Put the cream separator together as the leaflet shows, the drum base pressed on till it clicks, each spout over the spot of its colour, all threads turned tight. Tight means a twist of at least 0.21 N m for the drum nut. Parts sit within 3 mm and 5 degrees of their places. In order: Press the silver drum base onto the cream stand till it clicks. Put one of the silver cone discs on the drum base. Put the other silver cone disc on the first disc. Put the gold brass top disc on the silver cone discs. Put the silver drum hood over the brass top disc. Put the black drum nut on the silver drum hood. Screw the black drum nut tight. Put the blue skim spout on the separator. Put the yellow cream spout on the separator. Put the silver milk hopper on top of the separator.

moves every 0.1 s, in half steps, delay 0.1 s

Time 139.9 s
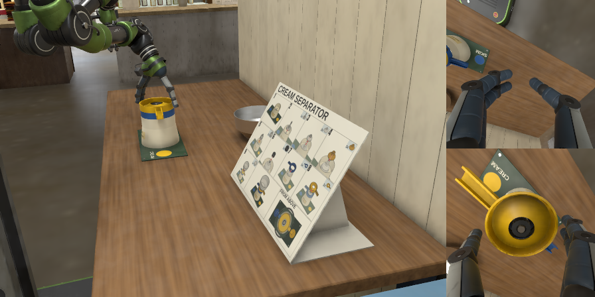C522 R438595596499600499411499546126t500425645i512574647m488575646e398524523 L388558660500600500443500582028t500523645i512478647m488478647e352539582

R504442474t500505500i500495500m500495500 L503500494
R509448447 L515504487500504500500
R514460416500502500500t500505500i500496500m500496500 L534510477502508502500
R519470384500504500500t500503501 L559516462504516502500
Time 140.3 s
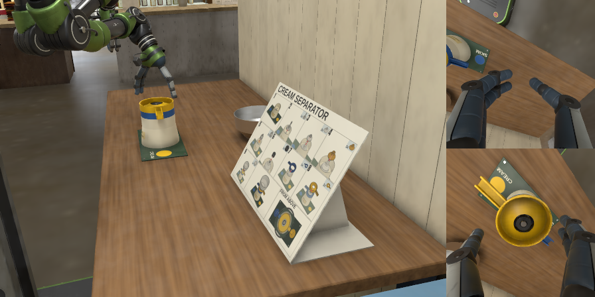C522 R439586592499600500411499546124t500429646i512570647m488570647e397527518 L389559659500600500443500582028t500523645i512478647m488478647e352539582

R523476359500506500500t500501500 L582522450506524503500
R525480343500506498500m500499500 L605530438506534503500
R527482337500506498500 L622536428508544503500
R527484337500506498500 L631538421510552503500
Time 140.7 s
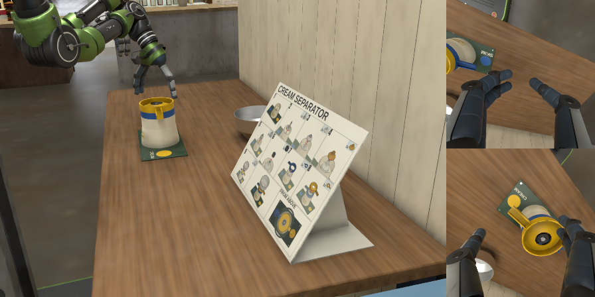C522 R442581571499600500413499549120t500431646i512568647m488569647e394535500 L402563652498600503454496589028t500523645i512478647m488478647e351539581

R527484337500506500500 L633540419512560503500
R527484339498508500500 L635540419514564501500
R527484341498508498500 L635542419516568498500
R524484351 L637542419516572496500
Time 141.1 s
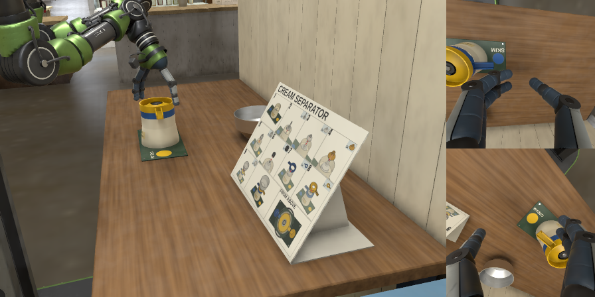C522 R447579543499600501414499552120t500431646i512568647m488568647e387539480 L424570639497599511485489598028t500523645i512478647m488478647e353539581

R521486367500504498500 L635542419516574496500
R518488392 L635540419516574494500
R512492416 L635542421515574493500
R508494441498502498500 L635542421515574491500
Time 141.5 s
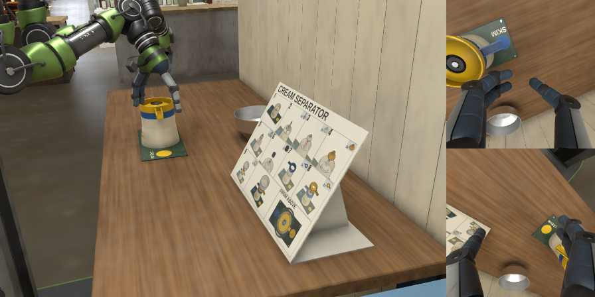C522 R451576522500600501416499554120t500431646i512568647m488568647e378539469 L445576628503598520521480596028t500523645i512478647m488478647e357539581

R504496459 L635542421513572489500
R502496478 L633542421513570487500
L633540423511566487500
L633542423509562487500
